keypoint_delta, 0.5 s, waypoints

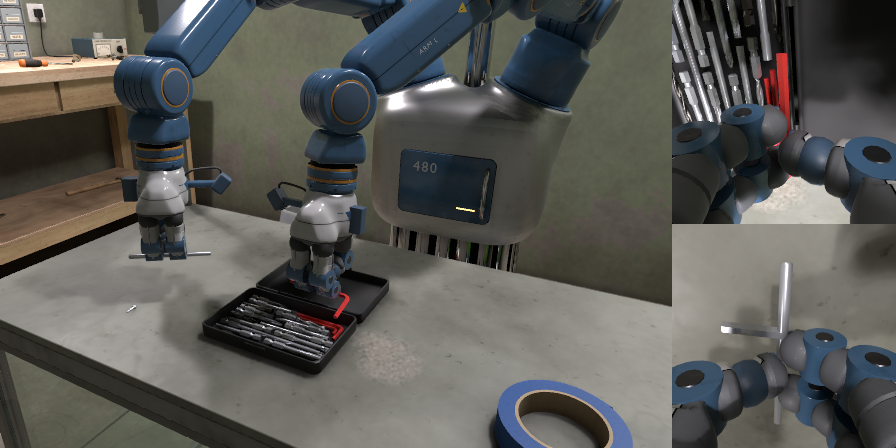R -228 294 632, -2 100 -3, 19 -3 -98, 0, tips 0 -10 108, 15 7 111, -15 7 111. L -9 297 550, -6 99 -11, 47 12 87, 0, tips 0 9 106, 16 -8 111, -16 -7 112. Camera 1063, 1 37 93, 100 -2 0

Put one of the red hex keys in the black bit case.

R503500503505500494486499495t500505496i500497498m500497498 L474522487501500499501500499t500497497i500504497m500504497
